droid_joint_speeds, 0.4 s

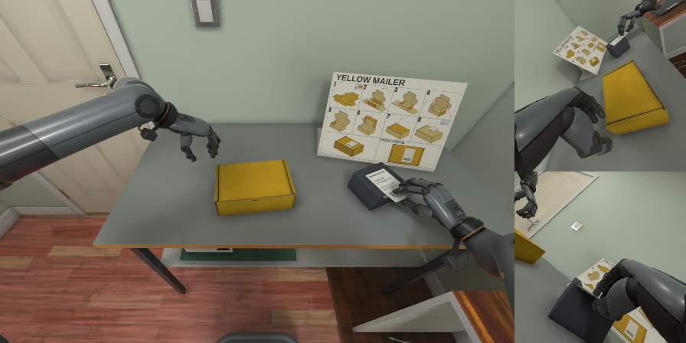R joints -26 31 29 117 112 -41 -67, 481 -411 79, 72 31 -63, 58 24 78, 3, tips 17 38 123, 24 57 125, 6 59 124, -13 56 121. L joints 56 72 -50 111 98 -58 -18, 573 159 151, 1 1 -100, -43 90 0, 38, tips 17 -20 124, 26 -74 125, 6 -74 124, -15 -74 121. Torso joints 620. Base. Head 0 47. Camera 129 0 554, 68 0 -73, 0 -100 0

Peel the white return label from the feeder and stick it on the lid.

[0.00, 0.00, 0.00, 0.00, 0.00, 0.00, 0.00, 1.00, 0.002, 0.006, -0.002, 0.000, -0.005, -0.001, 0.000, -0.004, -0.002, 0.000, 0.000, 0.000, 0.00, 0.00, 0.00, 0.00, 0.00, 0.00, 0.00, 0.61, 0.000, 0.000, 0.000, 0.000, 0.000, 0.000, 0.000, 0.000, 0.000, 0.000, 0.000, 0.000, 0.000, 0.000, 0.000, 0.000, 0.00, 0.00]
